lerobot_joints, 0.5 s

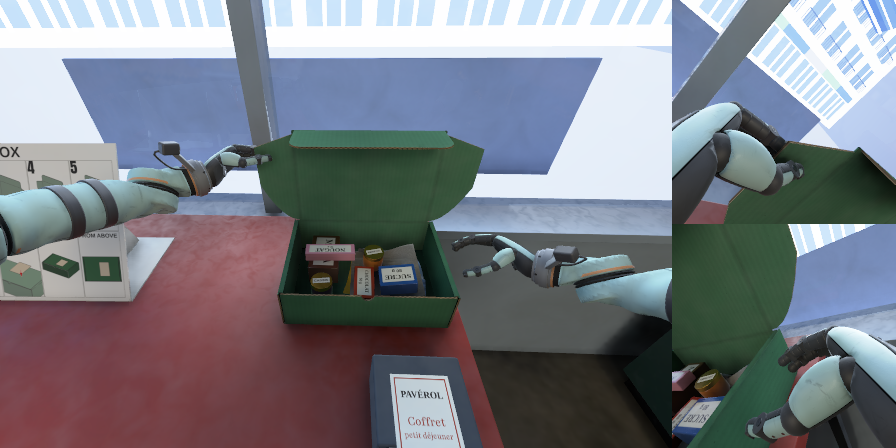R joints 83 76 -94 85 23 29 125, 631 -223 877, 1 92 -38, 100 -2 0, 60, tips 13 3 105, 18 74 106, 4 78 106. L joints 98 60 -97 64 38 38 135, 737 153 1033, 7 -100 1, -100 -7 0, 0, tips 13 -32 103, 17 -42 104, 4 -42 105. Torso joints 157. Base. Head 2 24. Camera 216 3 1281, 79 3 -62, 3 -100 -1
{"right_j1.pos": 82.9, "right_j2.pos": 75.6, "right_j3.pos": -93.6, "right_j4.pos": 85.5, "right_j5.pos": 23.2, "right_j6.pos": 28.7, "right_j7.pos": 125.1, "right_grip.pos": 75, "right_thumb_x.pos": 12.9, "right_thumb_y.pos": 3.0, "right_thumb_z.pos": 104.8, "right_index_x.pos": 17.7, "right_index_y.pos": 73.7, "right_index_z.pos": 105.5, "right_middle_x.pos": 3.6, "right_middle_y.pos": 77.9, "right_middle_z.pos": 105.5, "left_j1.pos": 98.3, "left_j2.pos": 59.6, "left_j3.pos": -96.8, "left_j4.pos": 63.8, "left_j5.pos": 38.0, "left_j6.pos": 37.6, "left_j7.pos": 135.4, "left_grip.pos": 0, "left_thumb_x.pos": 13.3, "left_thumb_y.pos": -32.4, "left_thumb_z.pos": 103.4, "left_index_x.pos": 16.8, "left_index_y.pos": -41.8, "left_index_z.pos": 104.4, "left_middle_x.pos": 3.5, "left_middle_y.pos": -41.8, "left_middle_z.pos": 105.2, "t1.pos": 156.6, "forward.pos": 0.0, "left.pos": 0.0, "turn_left.pos": 0.0, "pan.pos": 1.9, "tilt.pos": 24.0}

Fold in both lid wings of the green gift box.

{"right_j1.pos": 86.0, "right_j2.pos": 73.7, "right_j3.pos": -95.8, "right_j4.pos": 70.4, "right_j5.pos": 18.9, "right_j6.pos": 44.7, "right_j7.pos": 130.9, "right_grip.pos": 46, "right_thumb_x.pos": 12.7, "right_thumb_y.pos": 14.6, "right_thumb_z.pos": 104.8, "right_index_x.pos": 17.6, "right_index_y.pos": 62.7, "right_index_z.pos": 105.7, "right_middle_x.pos": 3.6, "right_middle_y.pos": 63.7, "right_middle_z.pos": 105.5, "left_j1.pos": 98.3, "left_j2.pos": 59.5, "left_j3.pos": -96.8, "left_j4.pos": 63.8, "left_j5.pos": 38.0, "left_j6.pos": 37.6, "left_j7.pos": 135.5, "left_grip.pos": 0, "left_thumb_x.pos": 17.0, "left_thumb_y.pos": -60.8, "left_thumb_z.pos": 87.0, "left_index_x.pos": 16.3, "left_index_y.pos": -24.7, "left_index_z.pos": 95.2, "left_middle_x.pos": 4.6, "left_middle_y.pos": -27.9, "left_middle_z.pos": 96.3, "t1.pos": 156.5, "forward.pos": -0.1, "left.pos": 0.1, "turn_left.pos": 0.0, "pan.pos": 2.1, "tilt.pos": 24.0}
